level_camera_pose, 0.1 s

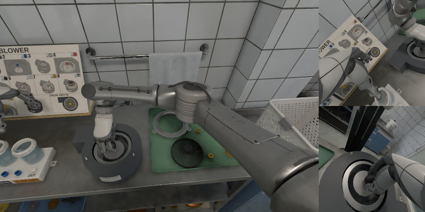R -202 562 352, 0 100 0, -7 0 -100, 26, tips 15 27 134, 26 69 136, 7 68 136, -11 43 71. L -477 385 353, 0 100 1, -26 1 -97, 104, tips 9 10 133, 25 -112 135, 6 -113 135, -11 -113 131. Base. Camera 664, 0 69 73, 100 0 0
R449640338500600500493500400026t500500500i500500500m500500500r500500500 L381596338500600501474501403104t500500500i500500500m500500500r500500500 B500500500

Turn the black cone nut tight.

R450641338500600500493500400008t502517496i499492497m500493496r500501497 L381596338500600501474500403104
